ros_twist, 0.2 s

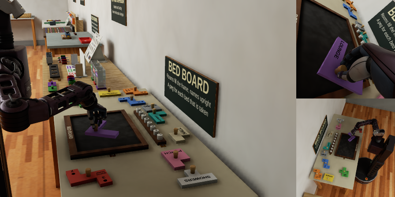R 407 -195 112, 0 0 -100, 52 86 0, 12, tips 13 28 106, 20 53 104, 4 52 103, -8 34 56, -17 33 50. Base. Camera 430 -1459 641, 15 94 -32, 99 -15 0

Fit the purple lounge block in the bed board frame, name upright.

twist: {linear: {x: -0.093, y: 0.263, z: -0.002}, angular: {x: -0.03, y: -0.01, z: 0.76}}
gripper: {position: 0.000}
thumb: {thumb_x: 0.000, thumb_y: 0.000, thumb_z: 0.000}
index: {index_x: 0.000, index_y: 0.000, index_z: 0.000}
middle: {middle_x: 0.000, middle_y: 0.000, middle_z: 0.000}
ring: {ring_x: 0.000, ring_y: 0.000, ring_z: 0.000}
little: {little_x: 0.000, little_y: 0.000, little_z: 0.000}
cmd_vel: {linear: {x: 0.000, y: 0.000}, angular: {z: 0.00}}
